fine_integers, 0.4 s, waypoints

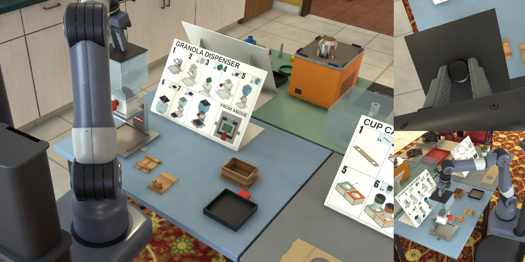R 479 248 377, 26 -4 -97, -12 -99 1, 27. Base. Camera -583 -626 991, 72 39 -57, 50 -86 4
47945,24755,37662,30813,-1906,4046,2689,0,0,0

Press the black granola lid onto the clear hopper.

47825,24780,37269,30818,-1905,4015,37,10,20,4
